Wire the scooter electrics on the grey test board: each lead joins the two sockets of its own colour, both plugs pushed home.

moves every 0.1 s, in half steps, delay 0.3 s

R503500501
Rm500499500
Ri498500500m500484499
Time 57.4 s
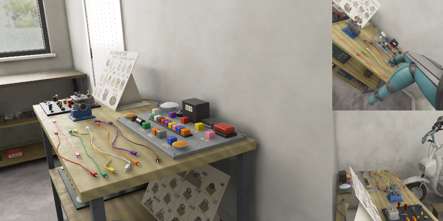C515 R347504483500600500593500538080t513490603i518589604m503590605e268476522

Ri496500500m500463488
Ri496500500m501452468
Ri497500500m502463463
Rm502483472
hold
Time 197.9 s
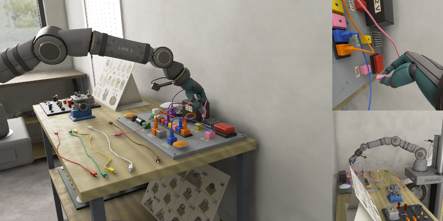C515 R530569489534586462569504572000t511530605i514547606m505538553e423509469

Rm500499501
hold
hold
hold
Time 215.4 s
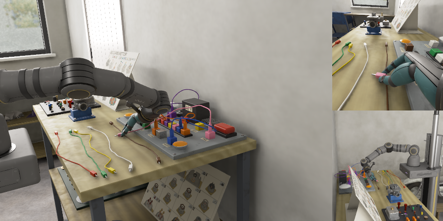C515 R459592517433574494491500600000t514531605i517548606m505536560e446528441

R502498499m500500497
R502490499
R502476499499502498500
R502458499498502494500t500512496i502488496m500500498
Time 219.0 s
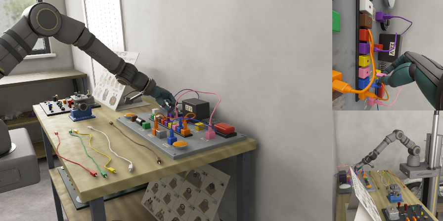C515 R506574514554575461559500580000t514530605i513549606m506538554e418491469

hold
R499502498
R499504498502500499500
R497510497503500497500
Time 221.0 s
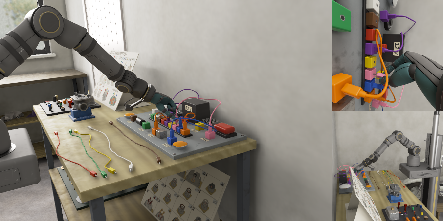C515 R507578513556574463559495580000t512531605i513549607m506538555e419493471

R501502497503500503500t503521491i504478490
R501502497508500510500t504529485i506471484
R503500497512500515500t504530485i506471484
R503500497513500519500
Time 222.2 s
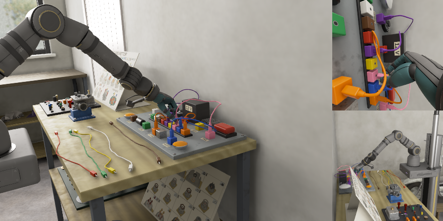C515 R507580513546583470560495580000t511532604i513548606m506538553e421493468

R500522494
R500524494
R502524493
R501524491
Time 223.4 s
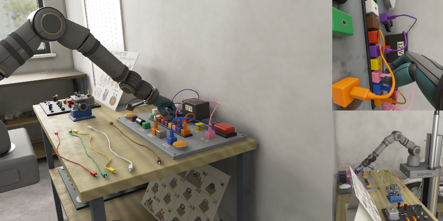C515 R506582513546584470560495580000t509533604i513549606m506538553e422494469

hold
Rt506526488i505471485
Rt505515494i503482492m500499502
Rt504498499i500499498m500499504
Rt504490500i499508499m500499505
Rt504489500i499509499
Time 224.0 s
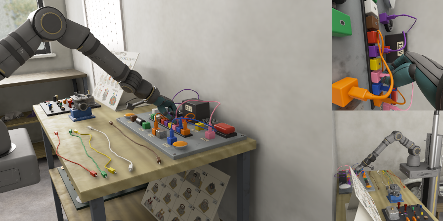C515 R506582513546584470560496580000t509532604i514548606m506538553e422494469

Rt503490500i499509499
Rt500496500i499504500m500500502
Ri500501500
Rt499501501i500499501
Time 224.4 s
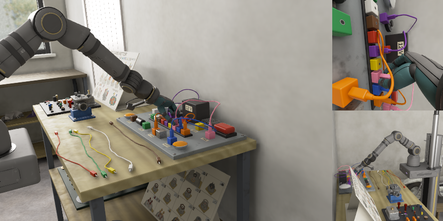C515 R506583513546584470560496580011t513522604i513556605m506536558e422494469

Rm499500502
R502498499t500501500
R502492499m500500502
R499482498m500500502
R495466498
R491450499
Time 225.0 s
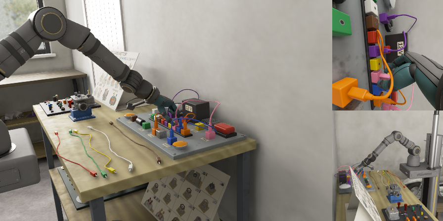C515 R507582513546584470560496580012t513522604i513557606m505536561e422494469

R483436500
R480434498
R482448498
R489466498
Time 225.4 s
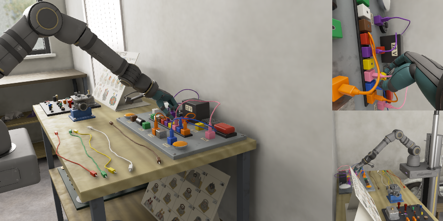C515 R505574513546584470560496580012t513522604i513557606m505536562e419489466

hold
hold
hold
hold
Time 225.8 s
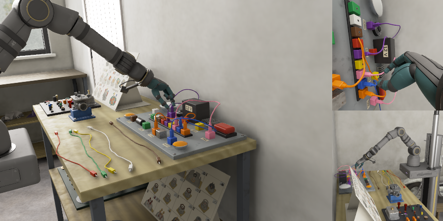C515 R502566513546584470560496580012t513522604i513557606m505536562e416484463

hold
R497498499503500501500
R492496501506502504500
R483496500510502509500
R472496499514502516500
R461494499521502522500
R453492499526504527500
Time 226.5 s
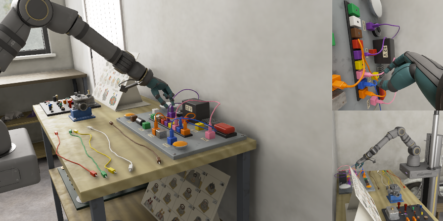C515 R501566514544585472561495579012t513522604i513557606m505536562e416483462

R447492499528504531500
R447494499528504531500
R456494501524504526500
R464494500520502521500
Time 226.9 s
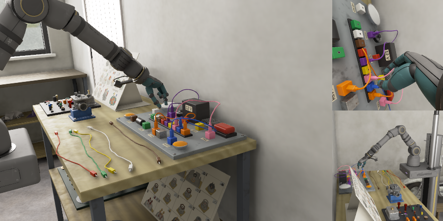C515 R493565514530594483563493577012t513522604i513557606m505536562e416480454

R475496500513502514500
R483498500510502509500
R492500501506500506500
hold
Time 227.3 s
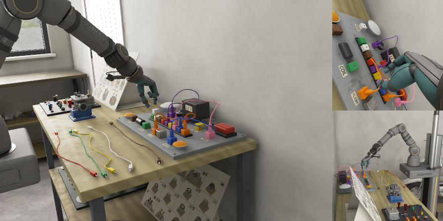C515 R484564514515599497566492575012t513522604i513557606m505536562e416478445

hold
hold
hold
hold
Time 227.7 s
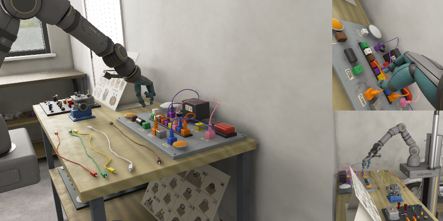C515 R483564515512599500566492575012t513522604i513557606m505536562e417478444

B497503500
B488512500
B477523500
B469531500
B468533500
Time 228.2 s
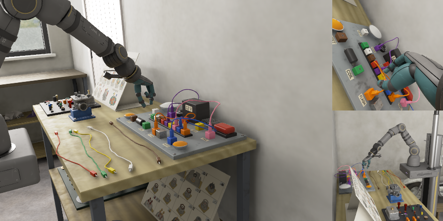C515 R481565515511599500566492575012t513522604i513557606m505536562e414478444

B473527501
B484516501
hold
hold
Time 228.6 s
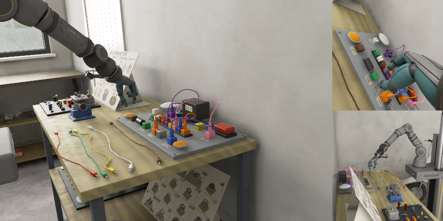C515 R462564521512599500566492575012t513522604i513557606m505536562e397478450

hold
R498498501
hold
hold
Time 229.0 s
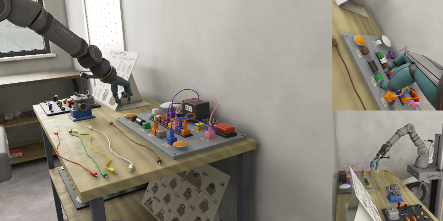C515 R461564521511599500566492575012t513522604i513557606m505536562e396478450

hold
R494500500503500503500
R485502499506502506500
R472506497513502514500
R459508497520502521500
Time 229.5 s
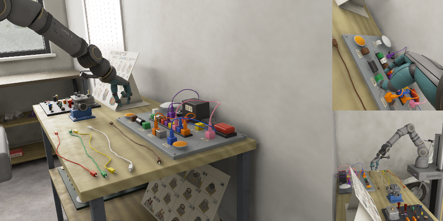C515 R461564521511599501566492575012t513522604i513557606m505536562e395478450

R448510497526504527500
R440512498529504530500
R437514496530504532500
R437516496531504534500
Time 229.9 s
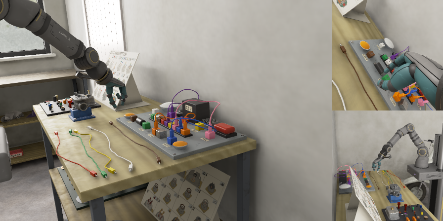C515 R453566521499599512568492573012t513522604i513557606m505536562e397478443

R438518498531504534500
R438518498531504534500
R438522498531504534500
R438524498531504534500
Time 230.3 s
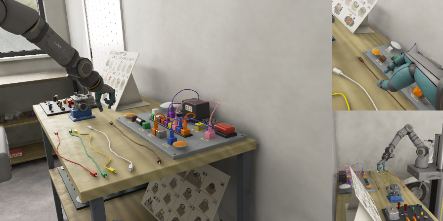C515 R440568521480593531572493569012t513522604i513557606m505536562e402483431

R439528500532504531500
R441532501530504532500
R444540503530504532500
R450546503530504532500
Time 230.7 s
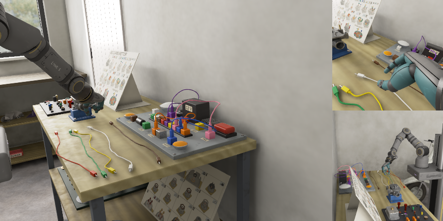C515 R428572522462578550576495565012t513522604i513557606m505536562e408495418

R459548504528504531500
R468548505524504526500
R480538505514502516500
R489526504
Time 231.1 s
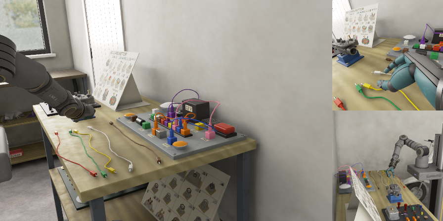C515 R418580523450558564578498562012t513522604i513557606m505536562e413517407

R497514503
R499506503500500500500
hold
hold
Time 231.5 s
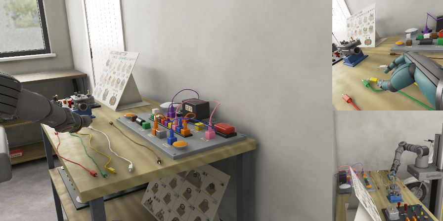C515 R415585523447550568579500562012t513522604i513557606m505536562e414529405

R497502510
R492508520
R485516537500502500500
R482524546
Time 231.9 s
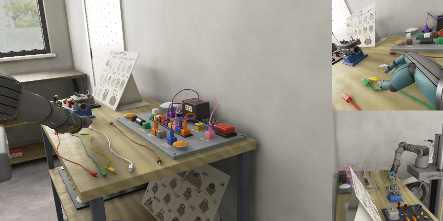C515 R415585524447550568579500562012t513522604i513557606m505536562e414529405

R485530541500504500500
R490530527
R495522510
R499512503
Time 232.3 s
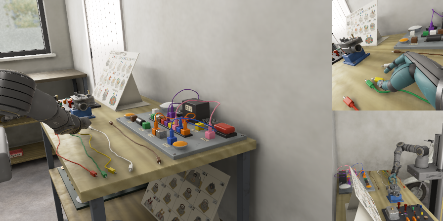C515 R412590532447550569579500561012t513522604i513557606m505536562e419530414

hold
R500502500
Rt500502500i500496499
Rt499504500i500494499
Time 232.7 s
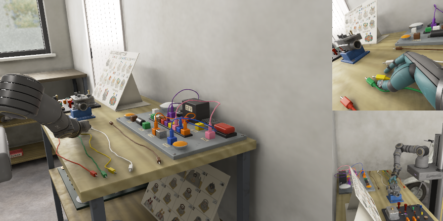C515 R411592533448550569580500560012t513522604i513557606m505536562e420532416

R500502500i500494500
Rt499504500
Rt499504500i500496500
Rt499504500i500494500
Rt499504500i500494500
Rt499504500i501494500
